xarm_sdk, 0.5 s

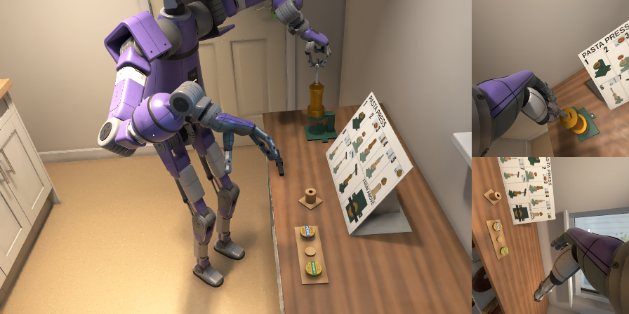R 537 -369 371, 57 -40 -72, 57 82 0, 96, tips 15 -12 123, 21 106 124, 4 106 125, -13 107 122. L 400 298 322, 0 0 -100, -80 -59 0, 22, tips 15 -27 125, 24 -64 126, 6 -64 125, -10 -41 66. Base. Camera 1013 -1019 1014, -49 62 -61, 82 56 -9
right.set_servo_cartesian([537.1, -369.0, 371.0, 180.0, 44.0, 145.2])
right.set_gripper_position(850)
right.move_thumb(15.0, -12.1, 123.1)
right.move_index(21.1, 105.6, 124.2)
right.move_middle(3.9, 106.3, 125.3)
right.move_ring(-12.5, 106.7, 121.6)
left.set_servo_cartesian([400.5, 297.7, 322.0, 179.9, 0.1, -53.6])
left.set_gripper_position(192)
left.move_thumb(15.3, -27.4, 124.8)
left.move_index(23.9, -64.3, 125.9)
left.move_middle(6.1, -63.9, 125.4)
left.move_ring(-10.1, -40.5, 66.4)
base.move(0.0, 0.0, 0.0)

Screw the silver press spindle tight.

right.set_servo_cartesian([537.1, -369.0, 371.1, 180.0, 44.0, 145.2])
right.move_thumb(14.9, -12.0, 123.1)
left.set_servo_cartesian([399.9, 297.6, 321.4, 179.6, 0.3, -99.2])
left.set_gripper_position(29)
left.move_thumb(17.0, -54.4, 115.6)
left.move_index(21.6, -49.7, 121.0)
left.move_middle(5.3, -53.1, 120.4)
left.move_ring(-10.1, -40.6, 61.2)
